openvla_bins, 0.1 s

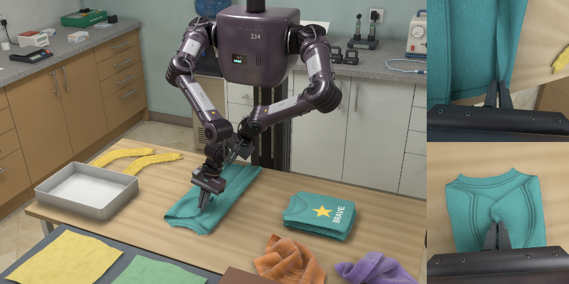R -39 222 1612, -24 92 32, -83 -36 42, 3. L 63 79 1875, -40 67 62, -79 -60 13, 4. Base. Camera 985, -5 -88 -47

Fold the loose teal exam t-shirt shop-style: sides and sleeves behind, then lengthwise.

128 128 128 128 128 128 8 127 128 128 128 128 128 9 128 128 128
